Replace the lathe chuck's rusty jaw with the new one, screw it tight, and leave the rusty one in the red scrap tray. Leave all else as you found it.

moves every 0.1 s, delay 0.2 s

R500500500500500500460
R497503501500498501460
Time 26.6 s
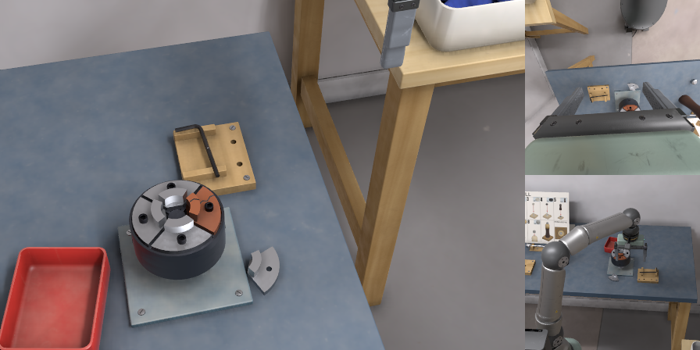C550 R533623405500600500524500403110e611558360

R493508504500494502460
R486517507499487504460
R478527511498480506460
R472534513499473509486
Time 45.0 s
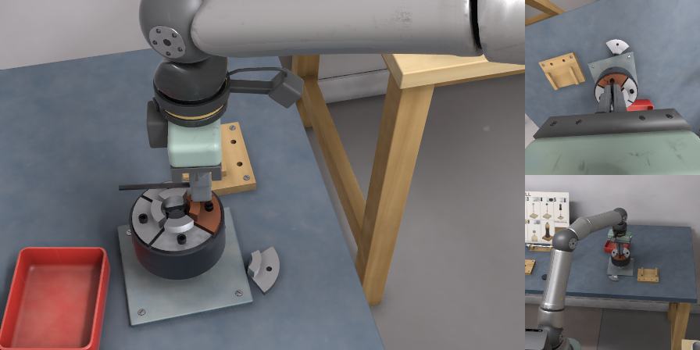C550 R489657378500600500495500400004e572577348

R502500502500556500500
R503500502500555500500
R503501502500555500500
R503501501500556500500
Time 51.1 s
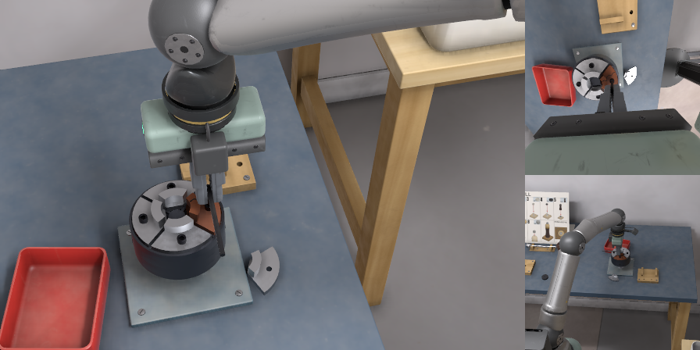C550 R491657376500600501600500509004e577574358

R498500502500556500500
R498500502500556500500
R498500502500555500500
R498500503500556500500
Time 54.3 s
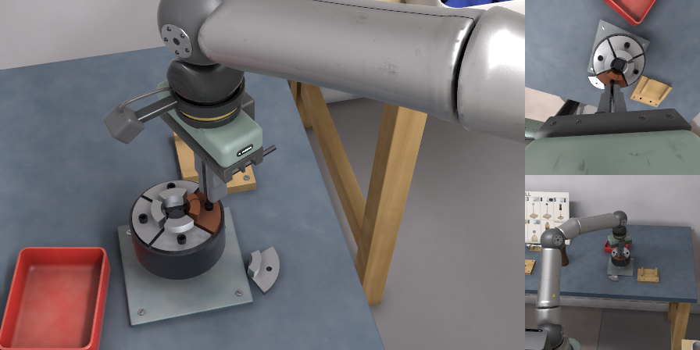C550 R492658379499600500432499573004e568583332

R497500500500445499500
R497500500500444499500
R497500499500444500500
R498500498500445500500
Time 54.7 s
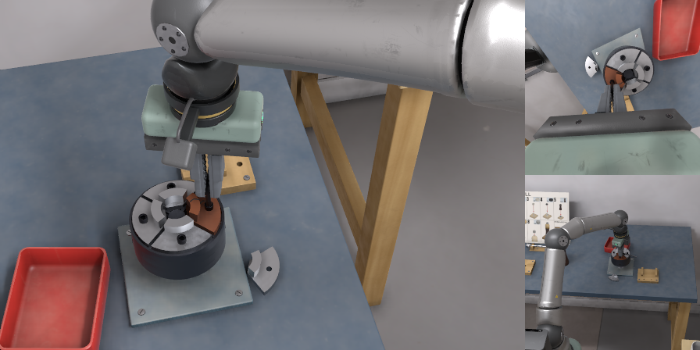C550 R491658379500600500400500498004e569581338

R498500498500445500500
R499500498499444499500
R499500497499445499500
R500500497500445500500
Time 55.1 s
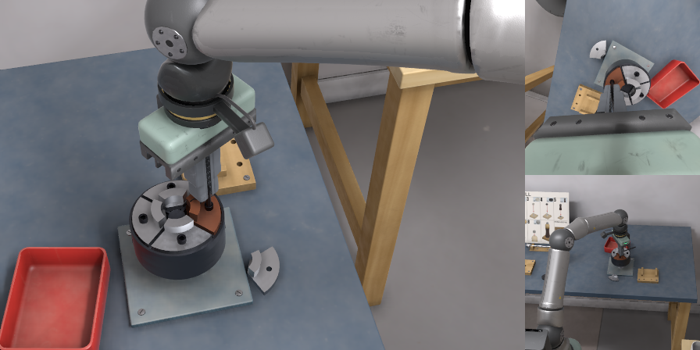C550 R490658379500600500436500423004e571578344

R500500497500444500500
R501500497500444499500
R502500497500445499500e503497508
R502500497500445500500
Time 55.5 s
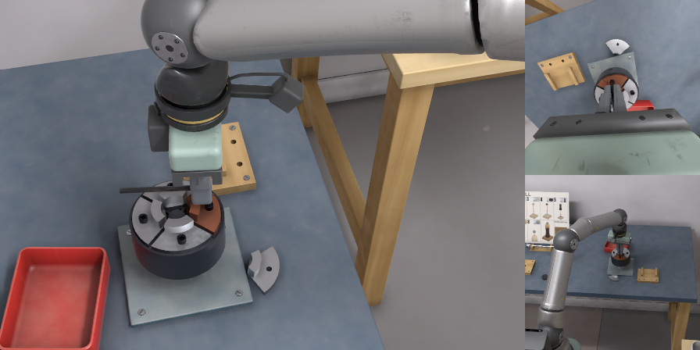C550 R489658377500600500516500401004e572577349

R503500498500445500500
R503500498499444499500
R503500499500444499500
R503500500500445500500
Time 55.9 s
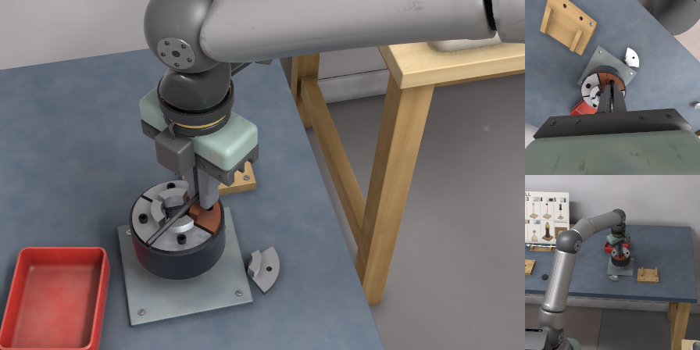C550 R490658376500600501585501447004e574575353

R504500500500445500500
R503500501500445500500
R503500501500446500500
R502500502500454500500
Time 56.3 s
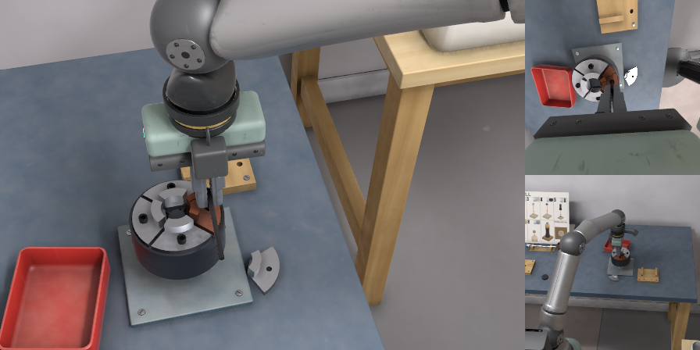C550 R491658376500600501596500529004e577574359

R502500501500464499500e501500504
R501500501500476499500
R501500501500486500500
R500500500500493500500
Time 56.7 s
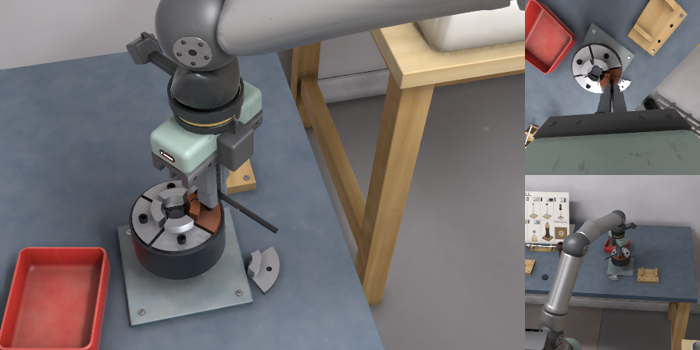C550 R492658377500600500563500578004e578574363

R500500500
hold
hold
R500497500
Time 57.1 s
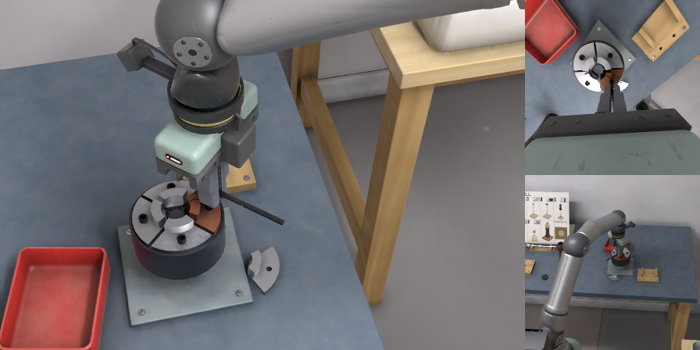C550 R492658377500600501551500586004e578574363

R500494500500502500500
R500495499500514500500
R499498499500529500500
R498500498500542500500
R498500499500551500500
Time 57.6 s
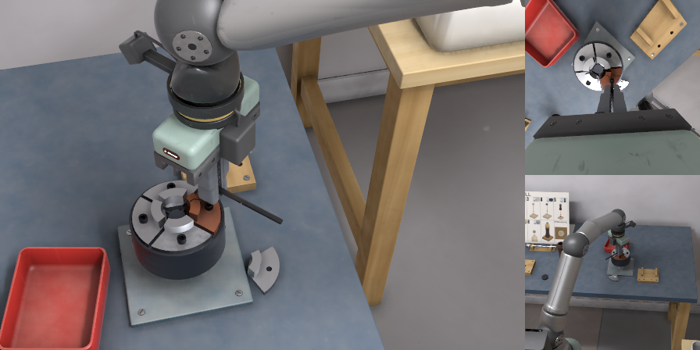C550 R492657377500600501559500581004e578574362

R497500499500555500500
R497500499500555500500
R497500500500555500500
R497500501500556500500
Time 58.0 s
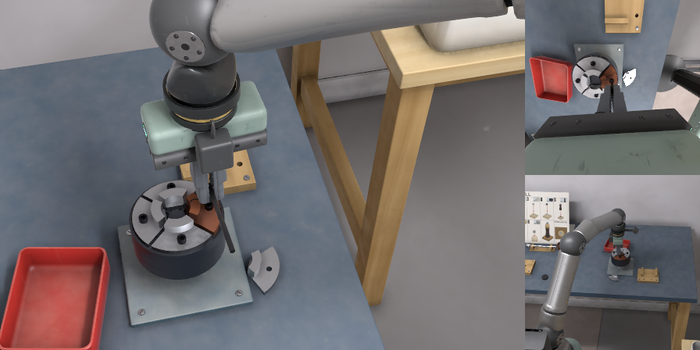C550 R491657376500600500598500520004e577574358

R497500501500556500500
R498500501500556500500
R499500502500555500500
R499500503500555500500e494504487
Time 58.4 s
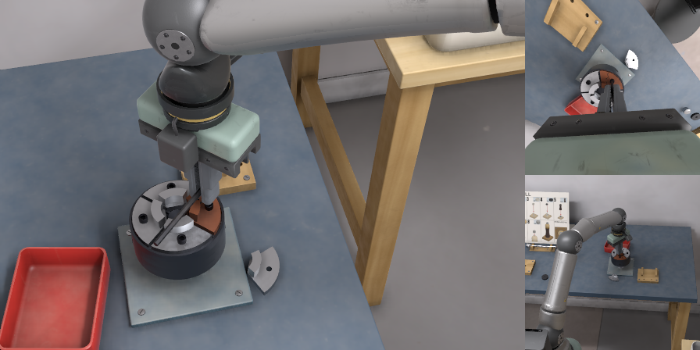C550 R490657376500600500579500439004e574575354

R499500503500556500500
R499500503500556500500
R500500503500556500500
R501501503500556500500
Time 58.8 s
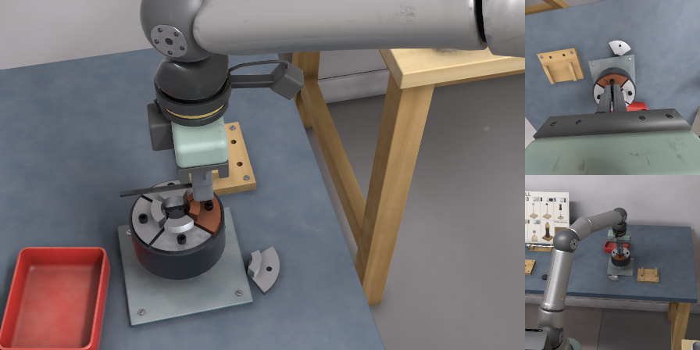C550 R489657377500600500506500400004e572577349

R502501502500555500500
R503500502500555500500
R503500501500556500500
R503500501500556500500
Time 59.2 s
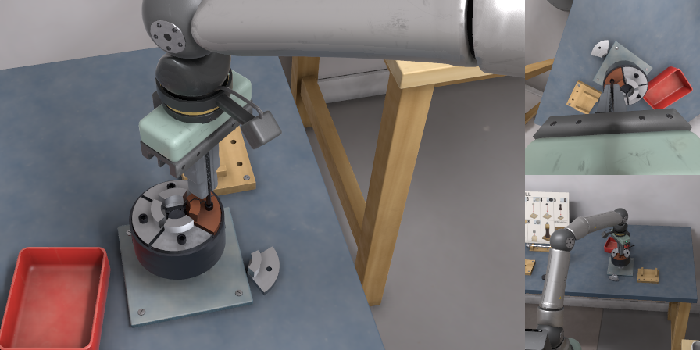C550 R490657379500600500428500430004e571578344

R503500501500556500500e497505484
R503500500500555500500
R502500499500555500500
R502500499500554500500
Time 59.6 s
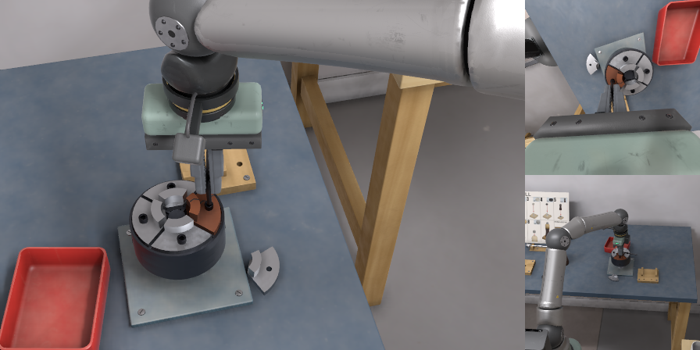C550 R491657379500600500400500509004e570580338

R502500498500546500500
R502500498500536500500
R501500499500524500500
R500500499500513500500
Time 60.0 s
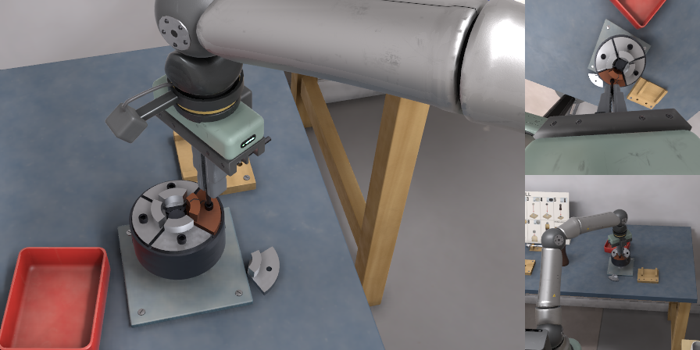C550 R492657379500600500436500577004e568582332

R500501500501505500500
R500502501
R500503500500500500500
R500504500
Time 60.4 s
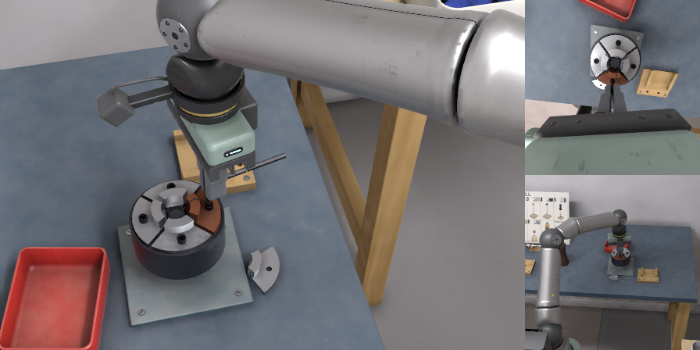C550 R492657378499600500457499590004e568583330

R500503500
R500502500
hold
hold
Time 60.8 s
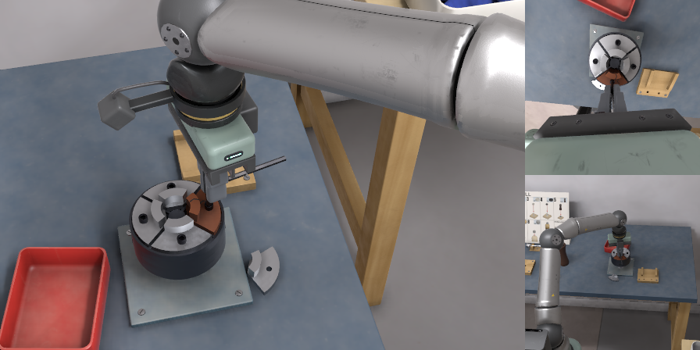C550 R492658378499600500457499590004e568583330

R500500501500486500500
R499500501500470500500
R499500502500458500500e502496510
R498500501500449500500
R498500501500445500500
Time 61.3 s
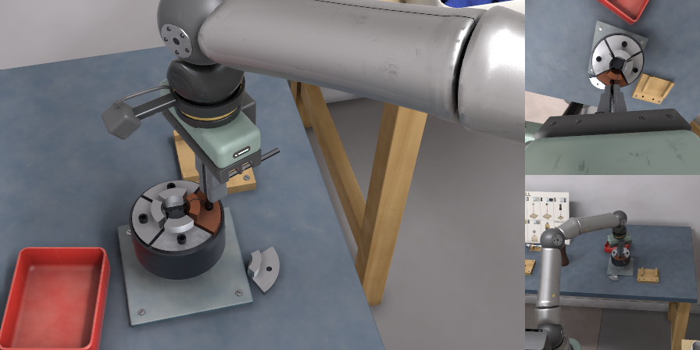C550 R492658379499600500438499578004e568582332

R497500500500445499500
R497500500500445499500
R497500499499444500500
R498500498499444500500
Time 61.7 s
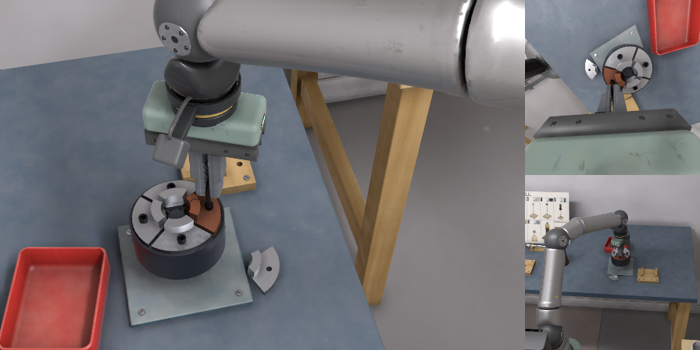C550 R491658379499600500402499519004e570580338

R498500498500444500500
R499500497500444500500
R499500497500445500500e501498509
R500500497500445499500
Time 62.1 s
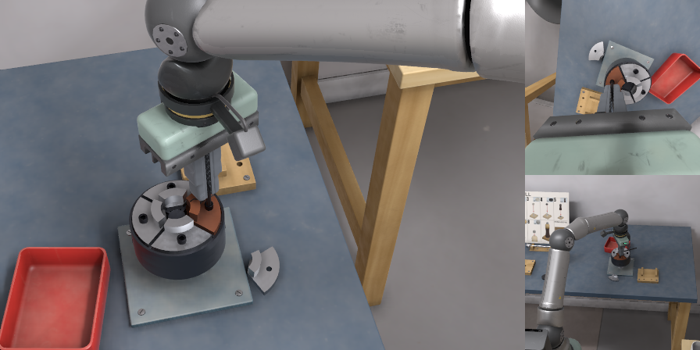C550 R490658379500600500428500430004e571578345

R500500497500445499500
R501500497499445499500
R502500497500444500500
R502500497500444500500
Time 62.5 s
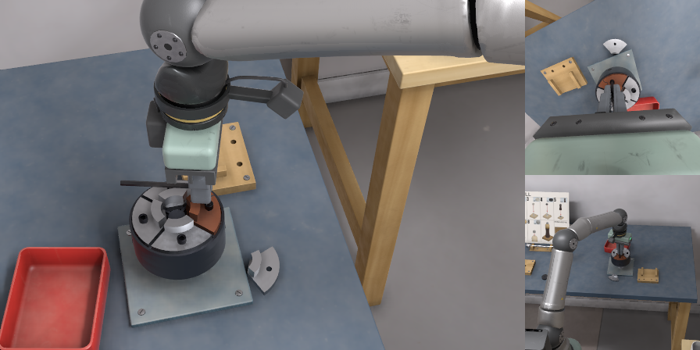C550 R489658378500600500505500400004e572577349

R503500498500445500500
R503500498500445499500
R503500499500444499500
R503500500500445499500
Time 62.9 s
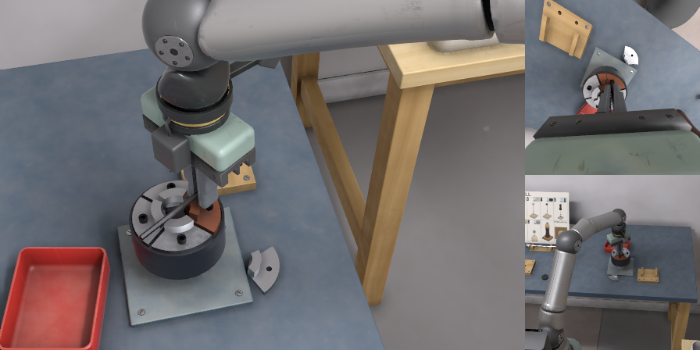C550 R490658376500600500579500438004e574575354

R504500500500445500500
R503500501500445500500
R503500501500446500500e503498508
R502500502500454500500
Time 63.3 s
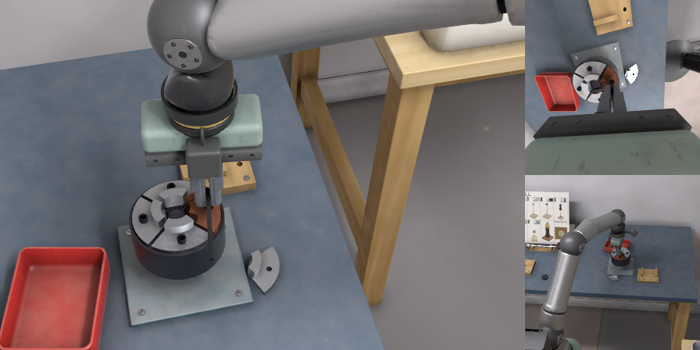C550 R491658376500600501598500519004e577574359

R502500501500464500500
R501500501500476499500
R501500501500485499500
R500500500500493500500
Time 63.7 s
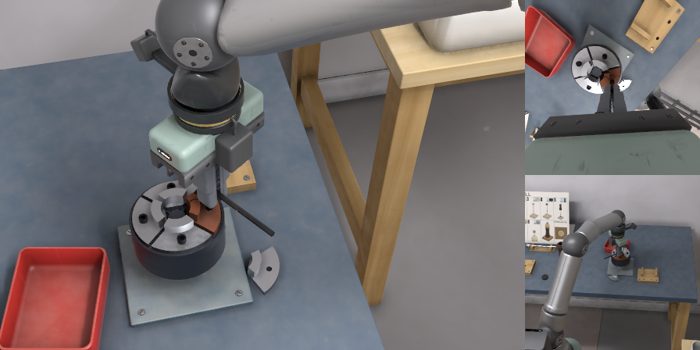C550 R492658377499600501563500578004e578574362

hold
R500500500
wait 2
R500497500
R500494500500502500500
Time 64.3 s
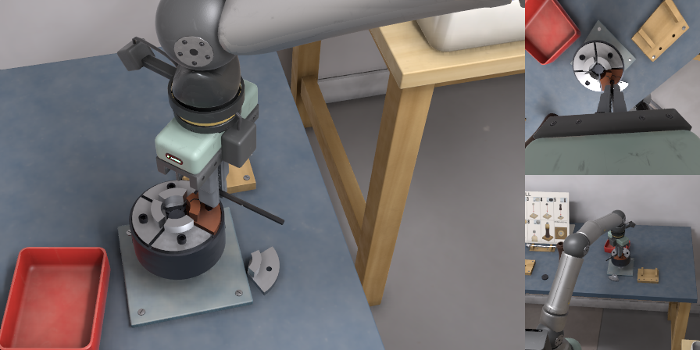C550 R492658377500600501551500586004e578574363

R500495499500514500500
R499498499500529500500
R498500499500542500500
R498500498500551500500
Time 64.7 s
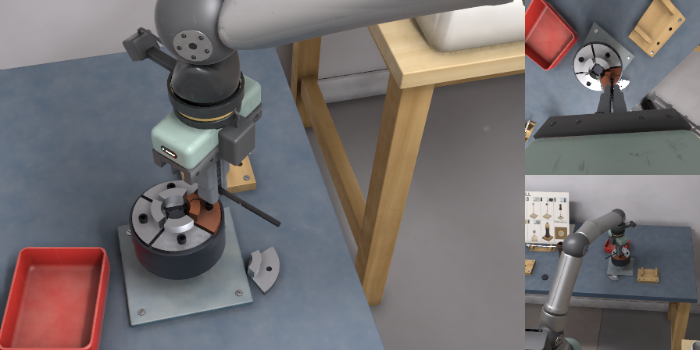C550 R492656377500600501564500577004e579573363

R497500498500555500500
R497500499500555500500
R497501500500555500500
R497500501500556500500
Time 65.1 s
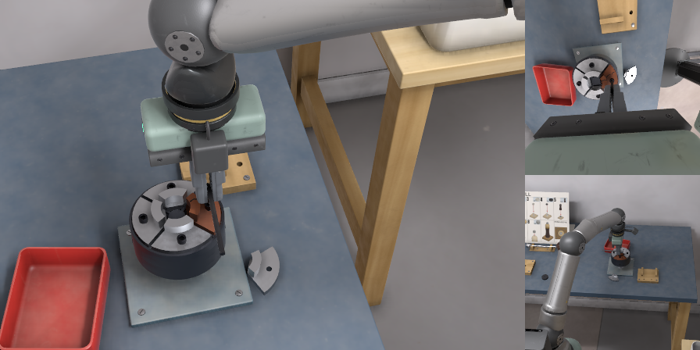C550 R491656376500600501600500509004e577574359

R497500502500556500500
R498500502500555500500
R498500502500555500500
R499500502500556500500e495504487
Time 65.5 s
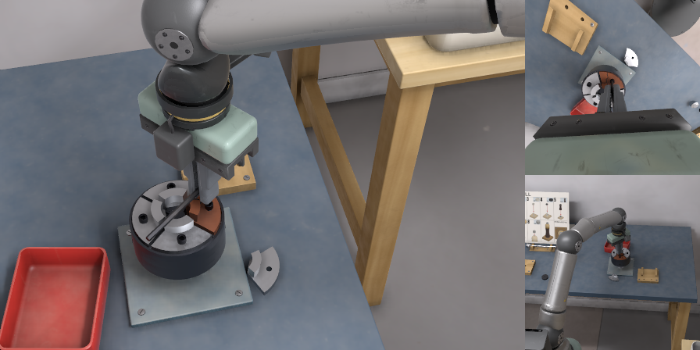C550 R490657377500600500572500431004e575575354

R499500503500556500500
R500500503500556500500
R501500504500555500500
R501500503500555500500
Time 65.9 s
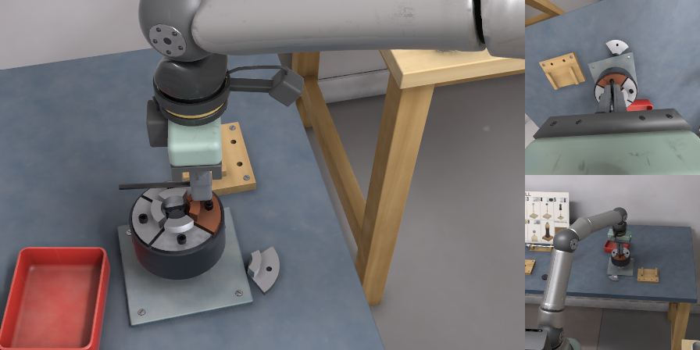C550 R489656378500600500495500400004e572577349

R501500502500556500500
R502500502500556500500
R503500501500556500500e498503485
R503501501500556500500
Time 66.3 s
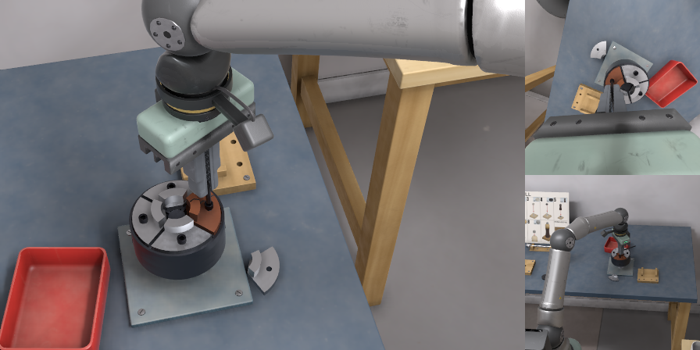C550 R490657379500600500428500430004e571578345

R503501500500555500500
R503500500500555500500
R503499499500556500500
R503500499501554500500
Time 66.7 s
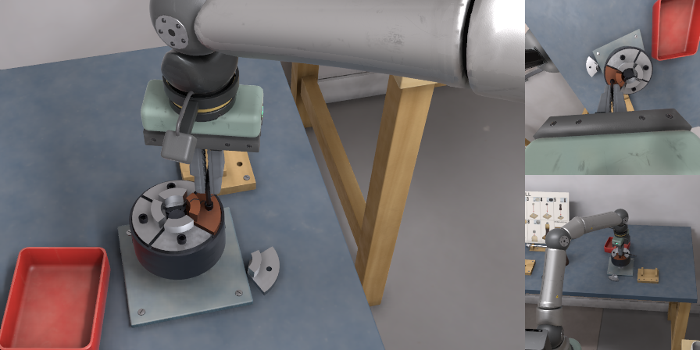C550 R491657379500600499402500519004e570580339

R502500499501546500500
R501500498500536500500e496506488
R501501499500523500500
R500500499500512500500
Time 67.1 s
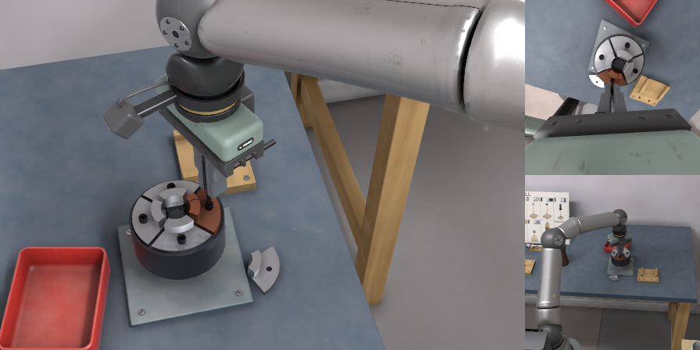C550 R492656379500600500442499581004e569582333

R500500500500505500500
R500502500
R500504500500500500500
R500504500
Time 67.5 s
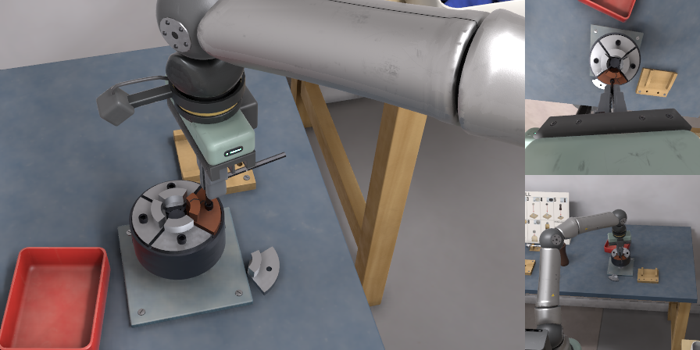C550 R492657378500600500456499590004e568583330

R500503500
hold
hold
R500500501500486500500
